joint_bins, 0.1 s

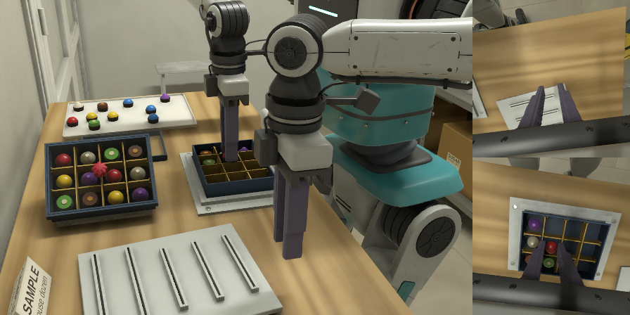R joints 102 16 -106 116 96 -74 106, 330 -18 48, 0 0 -100, 15 99 0, 26. L joints 113 72 -113 118 -85 86 -145, 385 339 87, 0 0 -100, 16 99 0, 28. Torso joints 365. Base. Camera 647 807 475, -33 -83 -45, -93 37 0

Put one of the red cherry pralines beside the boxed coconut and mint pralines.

128 128 128 128 128 128 128 74 128 128 128 128 128 128 128 56 128 128 128 128
